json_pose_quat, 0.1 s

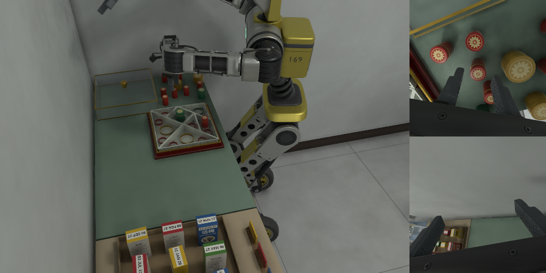R 570 139 1271, 51 70 -50, 52 -71 -47, 110. L 412 -84 826, 0 0 -100, -27 -96 0, 43. Base. Camera 175 1198 1720, 6 -73 -68, -100 -7 0
{"right": {"position": [0.570, 0.139, 1.271], "rotation": [0.343, -0.850, -0.161, -0.366], "gripper": 0.110}, "left": {"position": [0.412, -0.084, 0.826], "rotation": [0.001, -0.991, 0.135, 0.000], "gripper": 0.043}, "base": [0.000, 0.000, 0.000]}

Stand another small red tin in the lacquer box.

{"left": {"position": [0.412, -0.084, 0.809], "rotation": [-0.001, -0.991, 0.135, 0.000]}}
